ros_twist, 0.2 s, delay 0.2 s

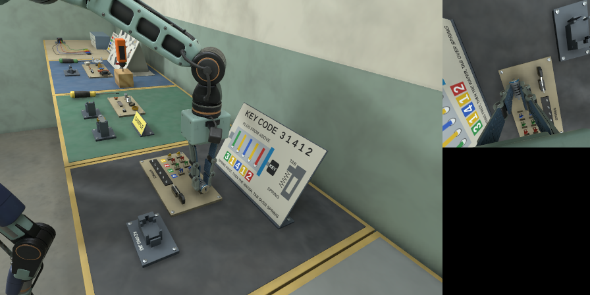R 699 1 39, 0 0 -100, -87 -49 0, 19. Camera 698 -536 437, 7 87 -49, 100 -3 9

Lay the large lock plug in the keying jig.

twist: {linear: {x: 0.000, y: 0.000, z: 0.029}, angular: {x: 0.00, y: 0.00, z: 0.00}}
gripper: {position: 0.000}
